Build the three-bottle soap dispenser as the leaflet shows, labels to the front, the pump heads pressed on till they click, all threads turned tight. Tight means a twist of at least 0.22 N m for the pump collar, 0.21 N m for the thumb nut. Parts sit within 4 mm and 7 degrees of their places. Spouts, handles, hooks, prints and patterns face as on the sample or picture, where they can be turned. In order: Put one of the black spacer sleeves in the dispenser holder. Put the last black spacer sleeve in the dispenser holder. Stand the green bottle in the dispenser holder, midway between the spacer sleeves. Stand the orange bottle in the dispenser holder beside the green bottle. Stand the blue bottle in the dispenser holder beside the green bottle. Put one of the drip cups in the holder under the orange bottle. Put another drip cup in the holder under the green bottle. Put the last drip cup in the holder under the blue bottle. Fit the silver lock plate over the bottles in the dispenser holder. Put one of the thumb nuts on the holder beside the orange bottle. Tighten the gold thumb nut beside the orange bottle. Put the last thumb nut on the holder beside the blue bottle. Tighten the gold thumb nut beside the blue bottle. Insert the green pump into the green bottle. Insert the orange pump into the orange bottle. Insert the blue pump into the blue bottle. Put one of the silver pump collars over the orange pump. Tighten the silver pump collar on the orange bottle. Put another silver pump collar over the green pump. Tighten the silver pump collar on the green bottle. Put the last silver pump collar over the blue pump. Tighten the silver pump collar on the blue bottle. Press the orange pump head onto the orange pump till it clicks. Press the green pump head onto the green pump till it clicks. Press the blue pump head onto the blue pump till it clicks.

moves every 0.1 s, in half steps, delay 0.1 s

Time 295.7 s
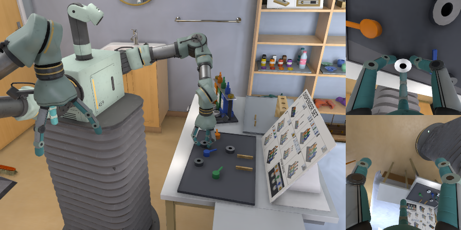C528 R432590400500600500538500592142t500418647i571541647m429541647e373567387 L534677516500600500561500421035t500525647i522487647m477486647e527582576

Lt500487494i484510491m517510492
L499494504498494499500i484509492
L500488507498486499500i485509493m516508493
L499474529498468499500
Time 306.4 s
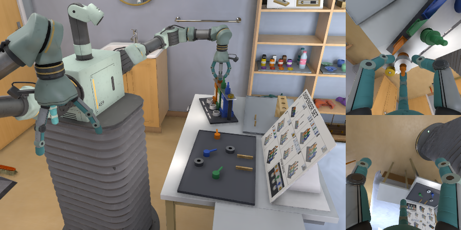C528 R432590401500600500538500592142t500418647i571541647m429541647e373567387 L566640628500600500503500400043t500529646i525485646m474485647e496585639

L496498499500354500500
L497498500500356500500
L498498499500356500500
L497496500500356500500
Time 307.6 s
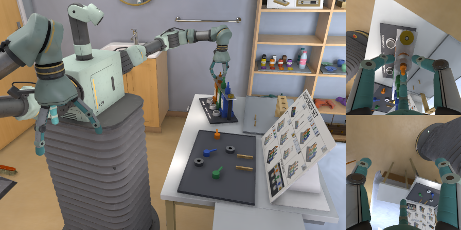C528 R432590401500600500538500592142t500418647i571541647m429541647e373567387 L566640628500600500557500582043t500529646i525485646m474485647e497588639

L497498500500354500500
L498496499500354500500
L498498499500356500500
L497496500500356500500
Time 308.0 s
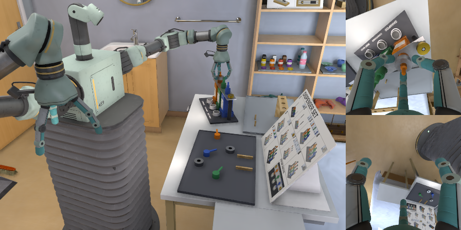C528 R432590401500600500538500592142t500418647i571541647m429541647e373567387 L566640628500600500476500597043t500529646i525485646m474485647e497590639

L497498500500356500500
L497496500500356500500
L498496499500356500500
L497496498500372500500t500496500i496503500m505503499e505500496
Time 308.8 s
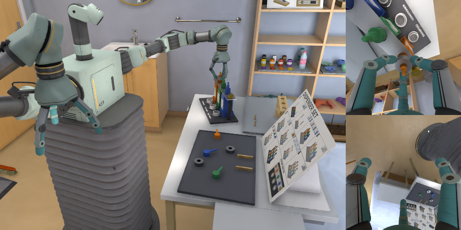C528 R432590401500600500538500592142t500418647i571541647m429541647e373567387 L566640628500600500400500508036t500526646i522487647m477486647e497591639

L498496499500588500500t500495499i494503498m507504498
L497498500500622500500t500491497i489506495m513507495
L497498500500638500500i489507495
L496498499500644500500i490507495
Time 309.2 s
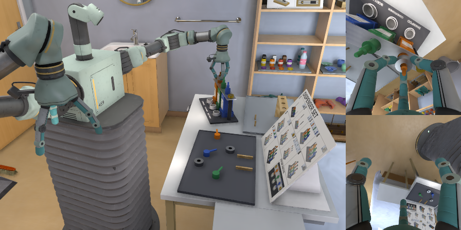C528 R432590401500600500538500592142t500418647i571541647m429541647e373567387 L566640628500600500422500562033t500525646i521487646m478488646e497591639

L498496499500644500500
L498496499500644500500
L498496499500644500500
L497498500500646500500
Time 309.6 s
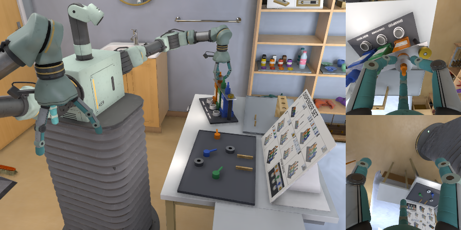C528 R432590401500600500538500592142t500418647i571541647m429541647e373567387 L566640628500600500493500600033t500525646i521488646m478488646e497590639

L497498500498646499500
L497496500500646500500e502486497
L498496499500644500500t500491497i489508495m512506495
L498496499500644500500t500492497i490507495m511505495
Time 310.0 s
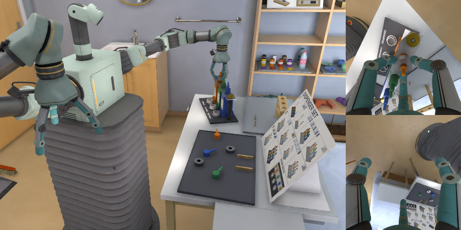C528 R432590401500600500538500592142t500418647i571541647m429541647e373567387 L566640628500600500570500572033t500525646i521488646m478488646e497588639

L497498498500644500500
L496496499500646500500
L496496499500646500500
L497496500500646500500
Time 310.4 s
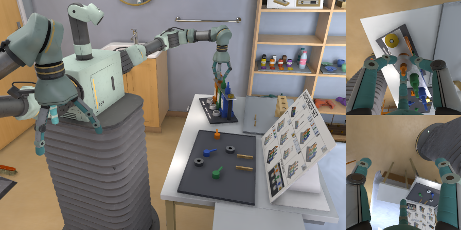C528 R432590401500600500538500592142t500418647i571541647m429541647e373567387 L566640628500600500600500496033t500525646i521488646m479487646e496587639

L498496499498644499500
L498496499498644499500
L498496499500644500500
L498496499500644500500
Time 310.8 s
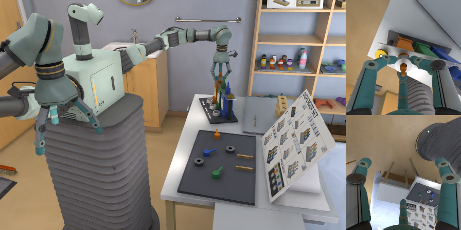C528 R432590401500600500538500592142t500418647i571541647m429541647e373567387 L566640628500600500564500423033t500525646i521488646m479487646e496587639

L498496499500646500500e505484493
L497496498500646500500
L497496498500646500500
L497496498500644500500t500490497i488508495m512507495
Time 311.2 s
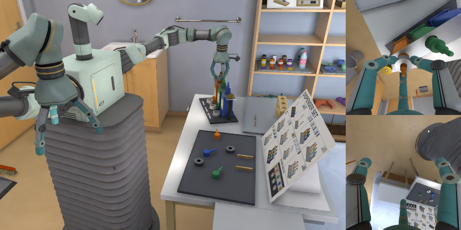C528 R432590401500600500538500592142t500418647i571541647m429541647e373567387 L566640628500600500485500401033t500525646i521488646m479487646e496585639

L497496500500644500500t500492497i490507496m510506496
L497496500500628500500t500496499i495504498m505503498
L497496500500598500500t500501500i500501500m501500500
L497496498500562500500t500502500i501499500m499499500
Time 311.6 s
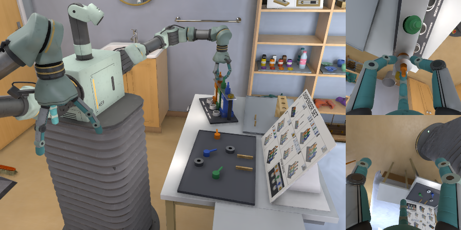C528 R432590401500600500538500592142t500418647i571541647m429541647e373567387 L566640628500600500422500438034t500526646i521488647m478487646e496584639

L497498498500532500500t500503500i502499500m498499500
Li502499500m498499500
L497498500
hold
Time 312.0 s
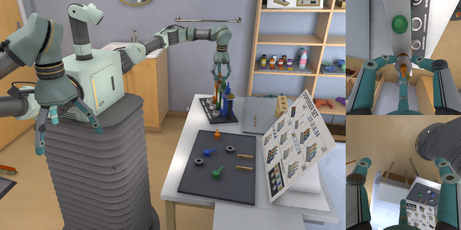C528 R432590401500600500538500592142t500418647i571541647m429541647e373567387 L566641628500600500414500449040t500529646i524486647m475486647e496584639

Lm500499499
L497496500500496500500
L497496500500484500500
L497496500500464500500i502499500
L497496500500428500500t500501500m499500501
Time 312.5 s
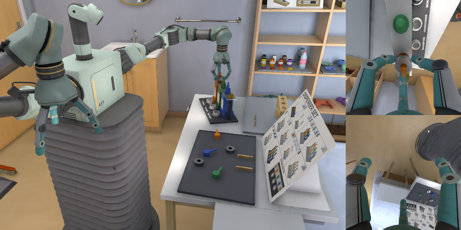C528 R432590401500600500538500592142t500418647i571541647m429541647e373567387 L566640628500600500418500443041t500529646i524486647m475485646e496584639

L497498500500392500500
L497498500501368498500
L497498500501358498500
L498496499501356498500
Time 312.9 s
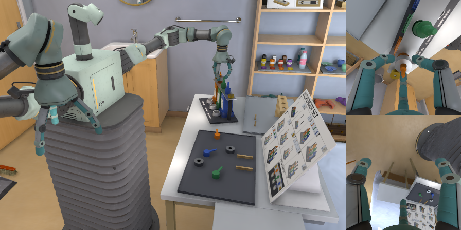C528 R432590401500600500538500592142t500418647i571541647m429541647e373567387 L566641628500600500472500404043t500529646i526485647m474485647e496585639

L498496499498356499500
L497496500498356499500e501498498
L497496500500356500500
L497496500500356500500
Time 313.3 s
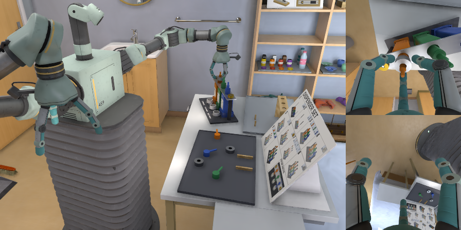C528 R432590401500600500538500592142t500418647i571541647m429541647e373567387 L566640628500600500552500415043t500529646i526485647m474485647e496585639

L497496498500354500500
L496498499500354500500
L497498500500354500500
L497498500500356500500
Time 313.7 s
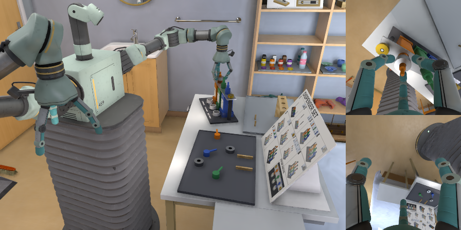C528 R432590401500600500538500592142t500418647i571541647m429541647e373567387 L566640628500600500598500482043t500529646i526485647m474485647e496587639

L497496500500356500500
L497496500500356500500
L498496499500356500500
L498498499500356500500
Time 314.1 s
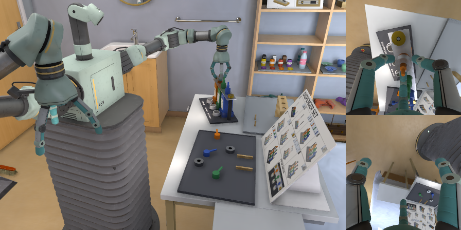C528 R432590401500600500538500592142t500418647i571541647m429541647e373567387 L566640628500600500579500561043t500529646i526485647m474485647e496588639

L498498499500356500500
L497498500500356500500
L497496500500354500500
L497496500500354500500
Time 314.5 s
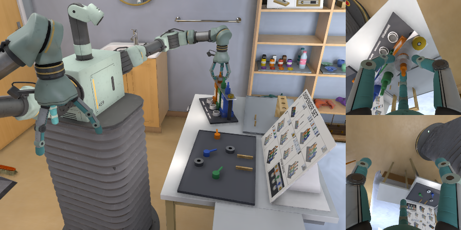C528 R432590401500600500538500592142t500418647i571541647m429541647e373567387 L566641628500600500508500600043t500529646i526485647m474485647e496590639

L498496499500356500500e502502497
L498498499500356500500
L498498499500356500500
L497498500500356500500
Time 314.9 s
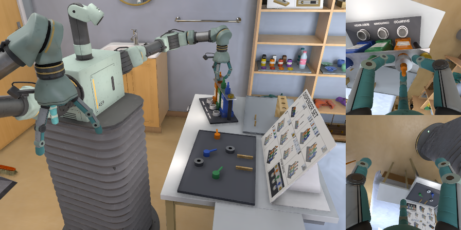C528 R432590401500600500538500592142t500418647i571541647m429541647e373567387 L566641628500600500431500572043t500529646i526485647m474485647e497591639

L497496500500360500500t500496500i496503500m504502500
L497496500500386500500t500495500m504503500
L496496499500420500500i495503500m504503500
L498496499500470500500t500500501i495503500m505503500
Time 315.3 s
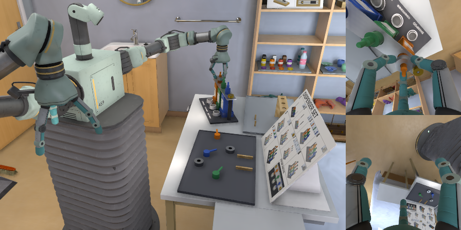C528 R432590401500600500538500592142t500418647i571541647m429541647e373567387 L566640628500600500401500511036t500526647i523487647m477487647e497592639

L498498499500516500500t500497499i496502499m503502499
L498498499500568500500t500492497i490505496m509506496
L497498500500608500500t500486494i485508492m515508492
L497498500498632499500t500486494i484510491m517508491
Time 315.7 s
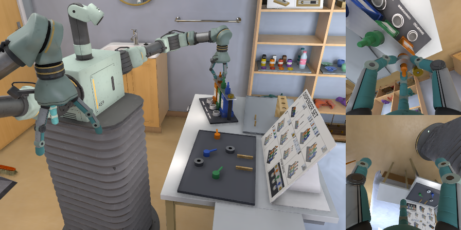C528 R432590401500600500538500592142t500418647i571541647m429541647e373567387 L566641628500600500407500536033t500525646i520488647m478489647e497592639

L497496500500642500500i485510492m517508492e500488497
L497496500500644500500
L498496499501644498500
L498496499500644500500
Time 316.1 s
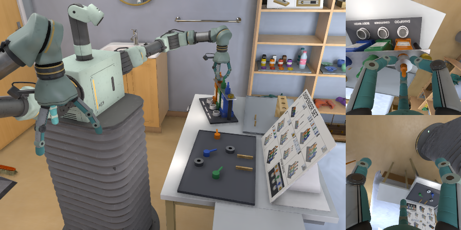C528 R432590401500600500538500592142t500418647i571541647m429541647e373567387 L566641628500600500463500593032t500525646i520488646m479489646e497590639

L498496499500644500500
L497496500500646500500
L497496500500646500500
L496496499500646500500
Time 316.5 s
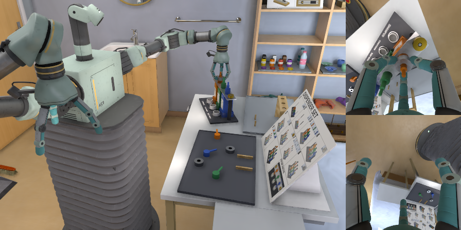C528 R432590401500600500538500592142t500418647i571541647m429541647e373567387 L566641628500600500544500590032t500525646i520488646m479489646e497589639

L497496498500644500500
L497496498500644500500i486511492m517507492e502486497
L498496499498644499500
L498496499498646499500
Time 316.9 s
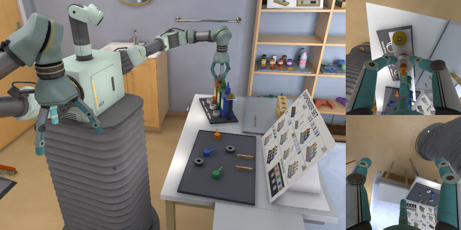C528 R432590401500600500538500592142t500418647i571541647m429541647e373567387 L566641628500600500596500527032t500525646i521488646m479488646e496588639

L497496500498646499500
L497496500501646498500
L497496500501644498500
L497496498500644500500
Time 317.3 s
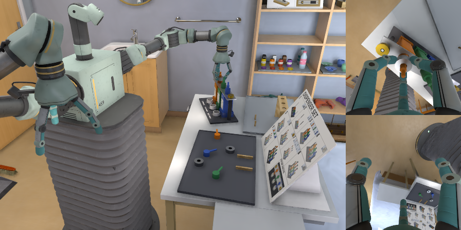C528 R432590401500600500538500592142t500418647i571541647m429541647e373567387 L566641628500600500584500446032t500524646i521488646m479488646e496587639

L498496499500644500500
L498496499500644500500
L497496500500646500500
L496496499500646500500
